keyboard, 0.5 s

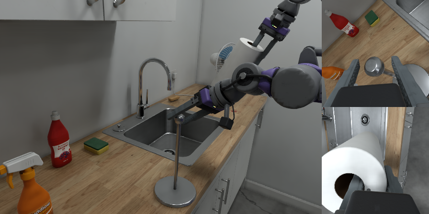R 321 130 797, -35 90 27, 71 44 -55, 29. L 61 279 620, -65 63 43, 75 45 48, 55. Camera 553, 1 37 93, 100 -3 0

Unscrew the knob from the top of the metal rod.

R> x3 L> d2 f1 k36 e41 j3
